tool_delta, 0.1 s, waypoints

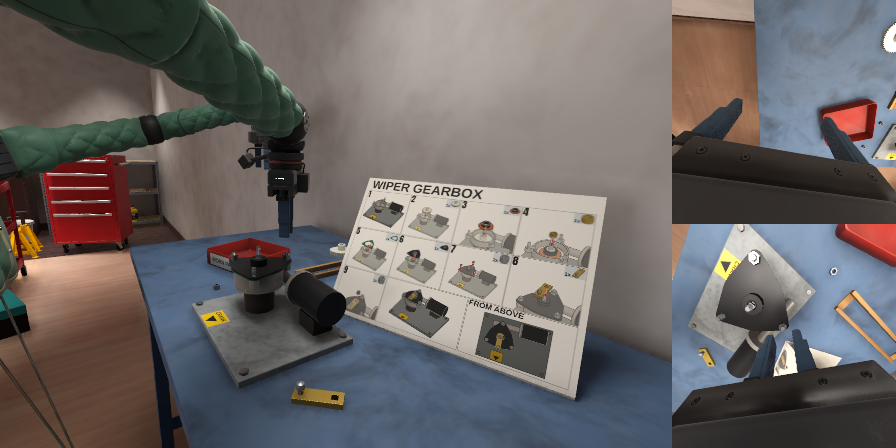R -96 158 643, 0 100 1, 4 -1 100, 24. L -260 59 1185, 0 100 0, 44 0 -90, 110. Camera 1183, 1 22 98, 100 -3 0

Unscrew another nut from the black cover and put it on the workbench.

R499498511500500524500 L500501500
